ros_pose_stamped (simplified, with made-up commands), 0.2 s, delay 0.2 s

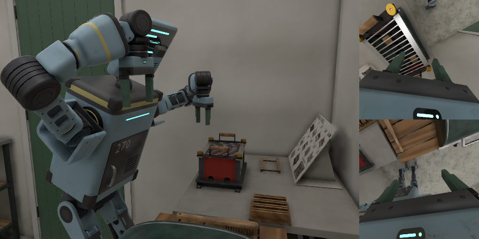R 325 -266 442, 0 0 -100, 0 -100 0, 110. L 299 342 271, 0 0 -100, -82 57 0, 70. Base. Camera 772 -968 532, -41 90 -18, 91 41 -2
right_pose: {position: {x: 0.3252, y: -0.2663, z: 0.4416}, orientation: {x: -1.000, y: 0.000, z: -0.002, w: 0.000}}
right_gripper: {position: 0.1100}
left_pose: {position: {x: 0.2992, y: 0.3420, z: 0.2708}, orientation: {x: 0.462, y: -0.887, z: 0.000, w: 0.000}}
left_gripper: {position: 0.0701}
base: {forward: 0.0000, left: 0.0000, turn_left: 0.000}

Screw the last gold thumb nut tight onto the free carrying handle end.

finished: true
